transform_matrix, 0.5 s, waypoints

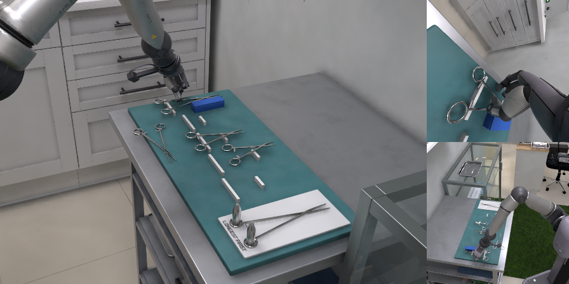R 558 -195 30, 10 -39 -91, 79 59 -17, 6, tips 14 26 91, 15 53 92, 5 36 62, -9 34 55. Base. Camera -346 -916 664, 69 47 -55, 58 -81 3
matrix: -0.610 0.786 0.097 0.558 0.702 0.593 -0.394 -0.195 -0.368 -0.172 -0.914 0.030; gripper: 0.006; thumb: 0.014 0.026 0.091; index: 0.015 0.053 0.092; middle: 0.005 0.036 0.062; ring: -0.009 0.034 0.055
base: 0.000 0.000 0.000

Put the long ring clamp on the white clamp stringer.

matrix: -0.611 0.786 0.099 0.558 0.702 0.595 -0.393 -0.194 -0.367 -0.171 -0.914 0.025; gripper: 0.000; thumb: 0.014 0.030 0.091; index: 0.015 0.048 0.092
